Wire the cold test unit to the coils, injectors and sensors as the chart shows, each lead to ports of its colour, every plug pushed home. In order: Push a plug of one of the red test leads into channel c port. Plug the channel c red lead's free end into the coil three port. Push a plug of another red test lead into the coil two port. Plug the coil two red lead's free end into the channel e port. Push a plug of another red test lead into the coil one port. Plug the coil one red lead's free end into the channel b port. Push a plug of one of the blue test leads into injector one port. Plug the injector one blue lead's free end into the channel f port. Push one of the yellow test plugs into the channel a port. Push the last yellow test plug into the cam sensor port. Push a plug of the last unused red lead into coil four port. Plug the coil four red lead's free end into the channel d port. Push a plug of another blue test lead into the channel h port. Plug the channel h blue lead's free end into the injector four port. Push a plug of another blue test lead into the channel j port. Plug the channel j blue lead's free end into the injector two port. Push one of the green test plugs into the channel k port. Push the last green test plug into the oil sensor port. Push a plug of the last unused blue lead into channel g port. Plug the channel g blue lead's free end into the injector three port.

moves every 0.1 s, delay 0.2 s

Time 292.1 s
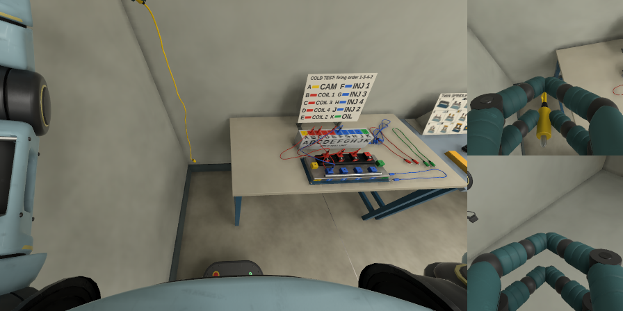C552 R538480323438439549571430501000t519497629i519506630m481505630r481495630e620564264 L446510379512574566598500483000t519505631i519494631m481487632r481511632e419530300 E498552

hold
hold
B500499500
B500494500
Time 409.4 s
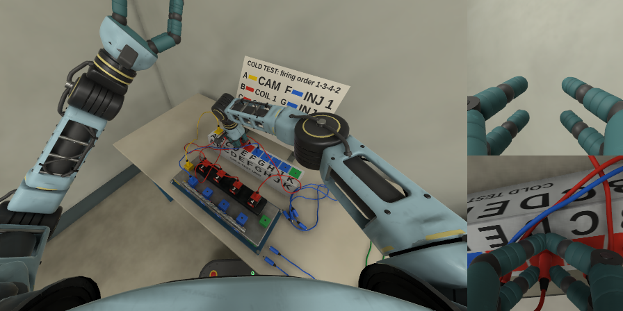C552 R504630374522596518433501574000t519496629i519505630m481511631r481488631e542559309 L469510348566440546560578517030t519523631i519476631m481476631r481523631e391585275 E498552

R502496498
hold
hold
hold
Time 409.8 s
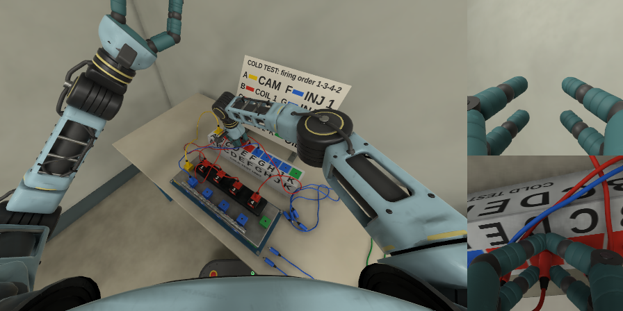C552 R504629373522596517433502574000t519496629i519505630m481511631r481488631e543558308 L469510348566440546560578517030t519523631i519476631m481476631r481523631e391585274 E498552

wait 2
R502495497
R502494497
hold
R501495497
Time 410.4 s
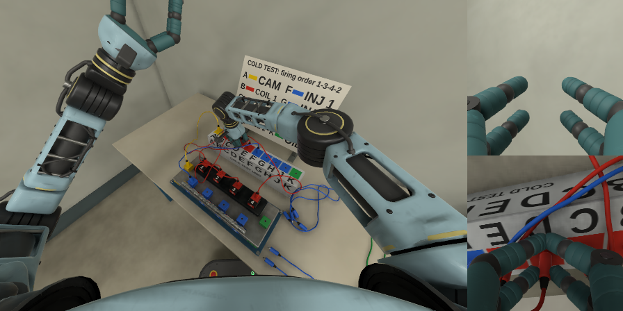C552 R504629373522596517433502574000t519496629i519505630m481511631r481488631e543558308 L469510348566440546560578517030t519523631i519476631m481476631r481523631e391585274 E498552

hold
hold
Rt500522485i500466472m500460469r500540470
Rt500509494i500481487m500475484r500525485
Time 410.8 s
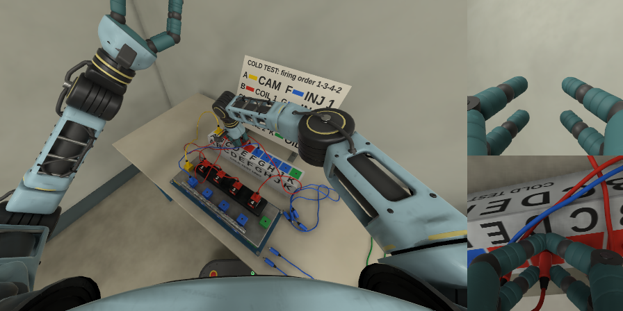C552 R504629373522596517433502574000t519496629i519505630m481511631r481488631e543557308 L469510348566440546560578517030t519523631i519476631m481476631r481523631e391585274 E498552

Rt500492501i500504499m500498497r500503497
Rt500485502i500515502m500509500r500492500
Rt500486502m500509499r500491500
R501498497500500500500t500489502m500509500r500491500
Rt500493501m500504500r500496500
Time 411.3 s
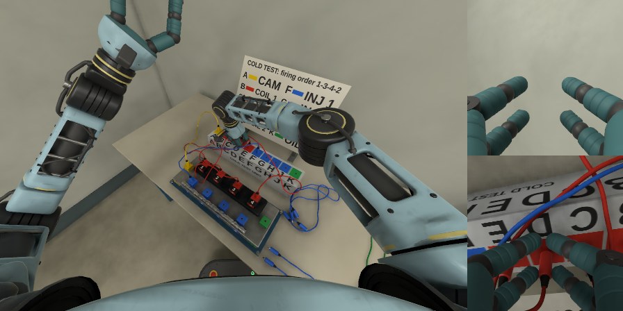C552 R504628373522596517433502574015t519484630i519515630m481517631r481483631e543557309 L469510348566440546560578517030t519523631i519476631m481476631r481523631e391585274 E498552

Rm500501500r500499500
R502500499
Ri500498500
Rt500506498i500491497m500492498r500507498
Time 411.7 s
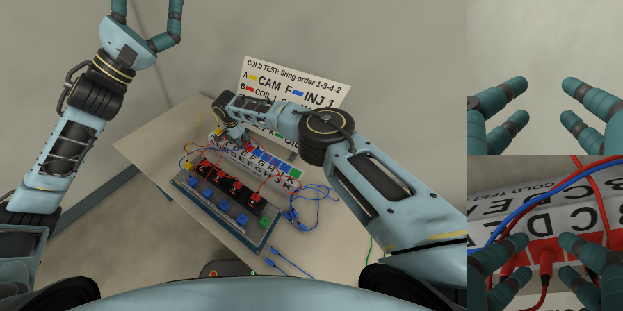C552 R504628373522596517433502574026t519477631i519520631m481521631r481479631e543557309 L469510348566440546560578517030t519523631i519476631m481476631r481523631e391585274 E498552

Rt500512496i500484494m500485495r500515495
Rt500515495i500481492m500481493r500519493
Rt500508498i500489496m500489496r500511496
Rt500502501i500498501m500494499r500506499
Rt500498502i500503503m500496500r500503500
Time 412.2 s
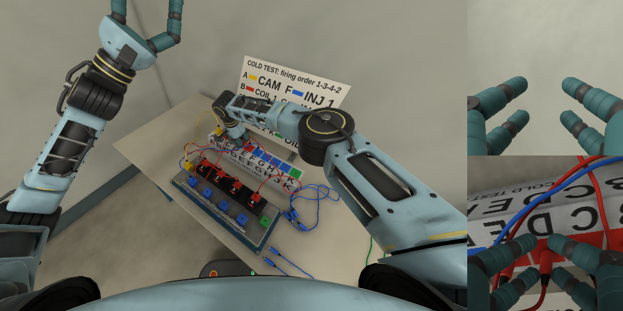C552 R504628373522596517433502574000t519490627i519504626m481513629r481488628e543557309 L469510348566440546560578517030t519523631i519476631m481476631r481523631e391585274 E498552

Rt500498502i500504503m500498500r500502501
Ri500504502m500498500r500501500
R502500499500501501500t500498501i500504502m500499500
R502499499499503503500r500500501
R502499499498505505500i500503501m500499500
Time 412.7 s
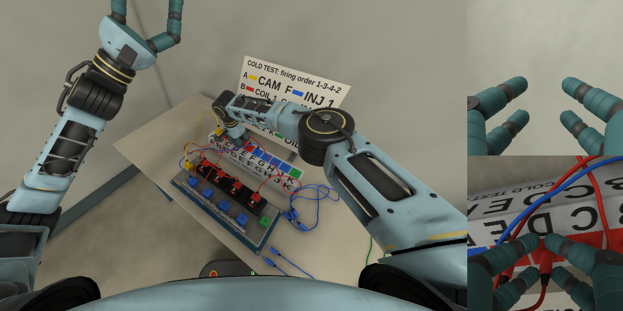C552 R504628373522596517433502575004t519488630i519508629m481514630r481487630e543557309 L469510348566440546560578517030t519523631i519476631m481476631r481523631e391585274 E498552

R503498499498506506500m500500501r500500501
R503498499498506505500t500499501
hold
hold
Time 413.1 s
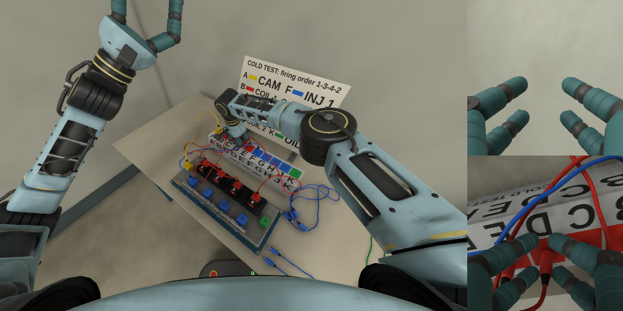C552 R504627373517598514438500578008t519487630i519511630m481515631r481486631e545557309 L469510348566440546560578517030t519523631i519476631m481476631r481523631e391585274 E498552

hold
Ri500500501
R502500498
Rt500506498i500491497m500489496r500509497
Rt500517492i500476487m500474487r500524488
Rt500525486i500465475m500462475r500536476
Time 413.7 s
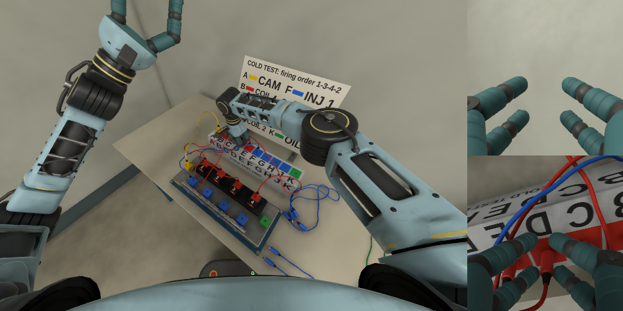C552 R504627373516598513439500579008t519486631i519511631m481515631r481487631e545557309 L469510348566440546560578517030t519523631i519476631m481476631r481523631e391585274 E498552

Rt500524485i500467473m500458469r500539470
Rt500523485r500539470
Rm500459469
hold
